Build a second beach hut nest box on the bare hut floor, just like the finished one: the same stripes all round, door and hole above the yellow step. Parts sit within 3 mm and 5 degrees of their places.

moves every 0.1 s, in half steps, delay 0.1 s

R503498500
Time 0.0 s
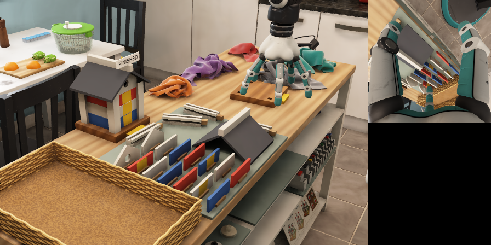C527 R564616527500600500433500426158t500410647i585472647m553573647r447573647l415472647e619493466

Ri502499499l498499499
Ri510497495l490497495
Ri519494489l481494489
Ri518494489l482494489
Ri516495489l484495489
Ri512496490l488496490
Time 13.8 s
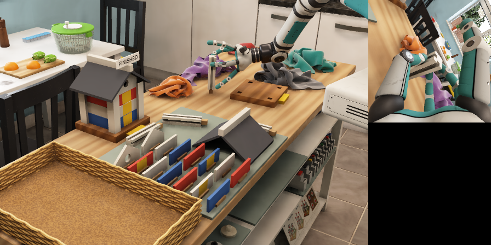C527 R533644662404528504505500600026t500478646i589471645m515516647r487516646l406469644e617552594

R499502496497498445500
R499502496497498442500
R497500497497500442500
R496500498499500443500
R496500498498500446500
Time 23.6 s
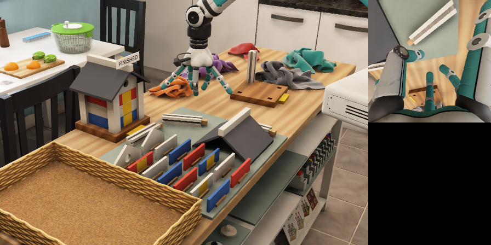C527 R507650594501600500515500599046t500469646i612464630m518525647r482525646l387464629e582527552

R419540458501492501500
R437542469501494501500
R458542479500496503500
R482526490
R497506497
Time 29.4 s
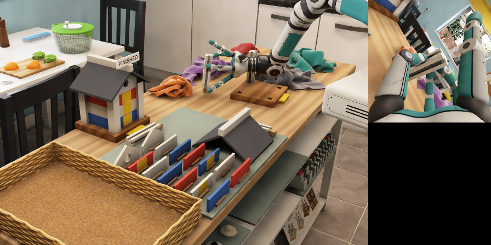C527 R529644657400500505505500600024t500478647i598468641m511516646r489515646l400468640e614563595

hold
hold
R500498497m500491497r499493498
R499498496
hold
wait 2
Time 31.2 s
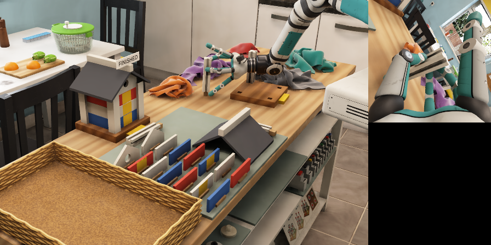C527 R528648657401510505505500600025t500477647i598468641m513515646r488514646l400468640e614562595

R500504497500500483500m497491496r499495498
R502504496499500473500
R501502499498500463500
R500502497497500456500
R499502496497498448500
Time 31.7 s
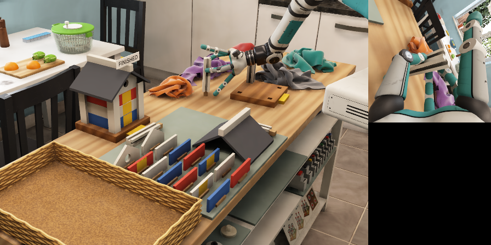C527 R528648656407535504505500600025t500477647i598468641m513515646r488514646l400468640e613550592

R497502497497498445500m496492496
R496502498499500443500
R497500500498500446500
R497500500498500449500
R497500500498500449500
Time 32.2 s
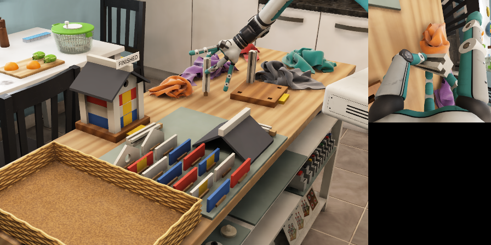C527 R528649656434575502504501600024t500477647i598468641m512515646r488515646l400468640e607539585

R496500498498500449500
R496502498498500449500
R496502498498500449500m498494498r501494498
R494504500498502446500
R496504501500502448500
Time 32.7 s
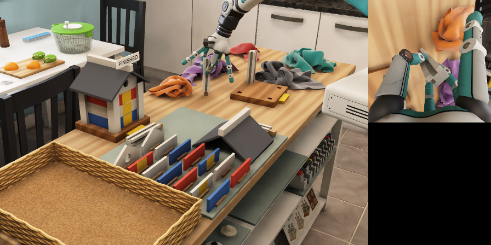C527 R527650656474597500504501600024t500478646i598468641m511515646r487515647l400468640e597545581

R497504500498500452500
R500506500498500460500
R501506499499500470500m499493497r501492496
R503504497500500483500
hold
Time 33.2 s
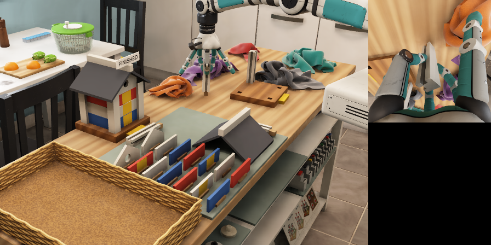C527 R526650657505600499504501600024t500478646i598468641m510515646r487515647l400468640e588567581

R506504497501502499500
hold
hold
R509484497500496500500
R516466496500490500500
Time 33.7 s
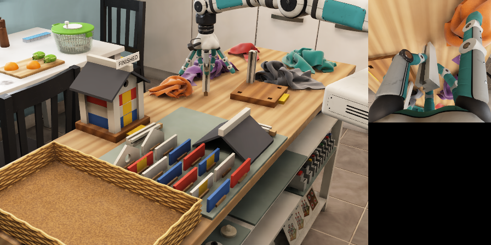C527 R527649656505600499503500600024t500478646i598468641m510515646r487515646l400468640e588565581

R530458494500474503500
R547466488498458504500
R558470486497448506500t499509496m500494498r502493497
R564470486497440506500
R570468486498436507500
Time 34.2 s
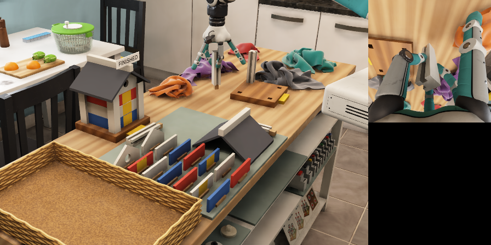C527 R539640654501600500464501593024t500478646i598468641m510515646r487515646l400468640e596541578

R568468485498434507500
R568470485500436506500
R565472485501438504500
R555482489501446504500
R541500491501462504500
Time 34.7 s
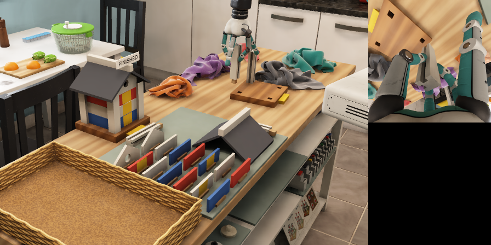C527 R556634650496600500419497558024t500478646i598468641m510515646r487515646l400468640e607524574

R524520494501478501500
R510534496
R504534499
R501524499500500500500
R501510499
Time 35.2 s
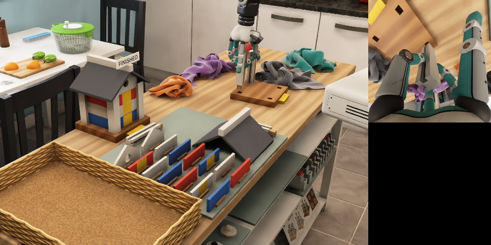C527 R558641650495600500413496550024t500478646i598468641m510515646r487515646l400468640e607525576

hold
hold
hold
R504502499
R506508497500498500500
R506510497
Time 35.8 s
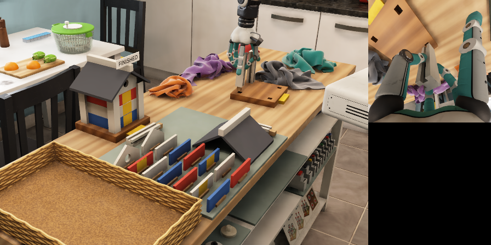C527 R559643649495600499413496549024t500478646i598468641m510515646r487515646l400468640e607525576

R504510499
R503508500
R501506499
hold
hold
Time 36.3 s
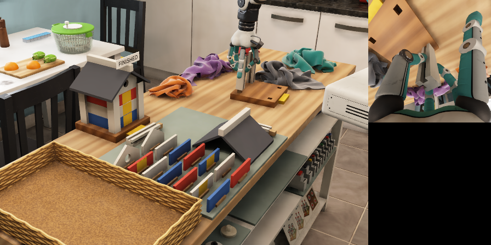C527 R559645649495600499413496549024t500478646i598468641m510515646r487515646l400468640e607527577

hold
R503500500t499508497m501496498r501495498
R500504500t499507497r501496498
R499510501499498499500t499506498i502499498m501497499r501497499l499500499
R497514500499498496500t499505498i503499498
R499514499499500496500i504499497m501497499l498499498
R500508500t500503498i504499497m501498499r501497498l499500499
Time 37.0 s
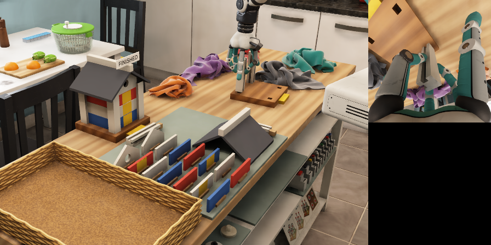C527 R558648650497600499412498548025t500478647i598468641m511516646r487516647l400468640e605530578

Rt500501500i501500500m500499500r500499500l500500501
R501498499500500500500t500499500i499500501m499500500r499500500
R501498499m500501500r499501500
Rm501501500
Rt500499500r499501500
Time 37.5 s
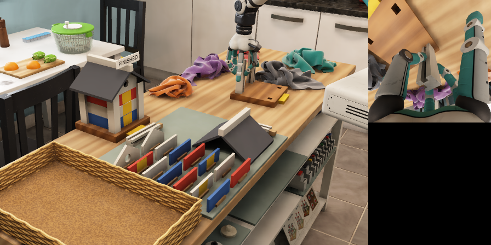C527 R558649650498600498413499549028t500476647i598468641m512517646r487517647l400468640e605530578

Rt500497500i501500500m503503500r497503500
Rt500493499i505498496m505506500r496506500l496498497
Ri508498494l492497493
Rt500498500i509497493l491497493
Ri508498494l491497493
Ri510497491m501501500r500501500l494498495
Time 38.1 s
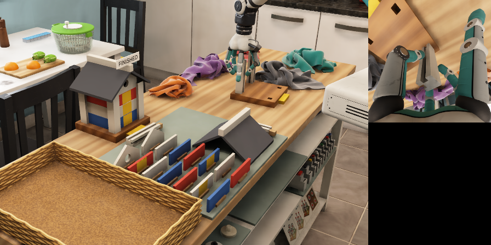C527 R558649650498600498413499549041t500470647i604466637m516523646r483523647l392465634e605530578

Rt500501500i507498494l497499497
Ri506498494
Ri504499496l498499498
Ri504499496l497499497
hold
R503498500i504499496l498500498
Ri504498496
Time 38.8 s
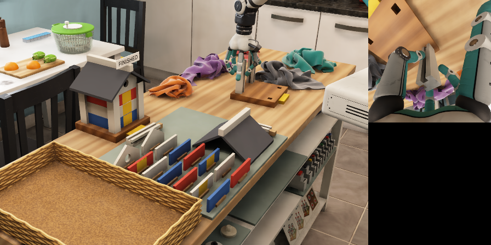C527 R558649650498600498413499549042t500471647i610465632m517523646r483523647l389464631e605530578

hold
Rl497499497
Ri503499497
hold
R501492499
R501482499l498499498
R503466500
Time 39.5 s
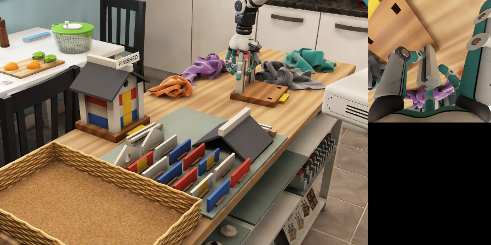C527 R558648650498600498413499549042t500471647i612463630m517523646r483523647l388464630e605529578

R504446499
R501432499l500500499
R501426499
R489438486
R466460461496502501500l497499497
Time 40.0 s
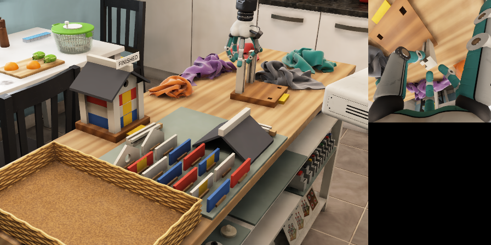C527 R558631649498600499413499549042t500471647i612463630m517523646r483523647l390464632e608521573

R444480438494504503500l496499496
R431492428494504503500l496499496
R424498420494504503500t500504500i501500499m498497500r502497500l498499498
R426506419493504504500t500508500m496495500r504494500
R427514420494504506500t500510500m494492500r506492500
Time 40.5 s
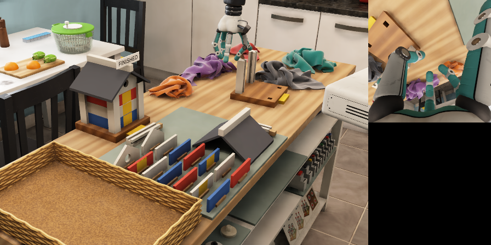C527 R539629629495600493415499552036t500474647i611464631m515521647r484521647l390464632e601519565

R428522422494504506500t500509500m493491500r507491500
R430528423493504504500m497496500r504495500
R431534425493504504500t500504500m497495500r503495500
R431536425494504506500t500504498i501500499m498497498r502497498
R430536423494504506500t500502500i502499498m499499500r501498500
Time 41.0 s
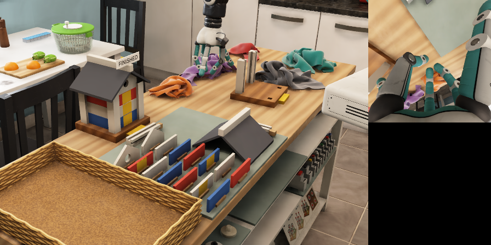C527 R521637610492599489416499555017t500484647i611464631m510514647r490513647l389464631e591522559

R431534425493504504500i503499497m499499500r501499500l497499497
R431536425493504504500
R431536425494504506500
R431536425494504506500
R431536425494504506500
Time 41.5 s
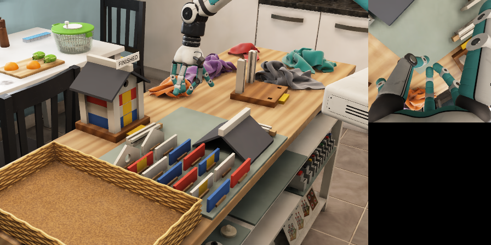C527 R501647589488598484419500558013t500485647i611464631m509512647r491512647l388464630e580531553

R431536425494504506500
R439538433494504506500
R456542451496504504500
R477536473
R493516490
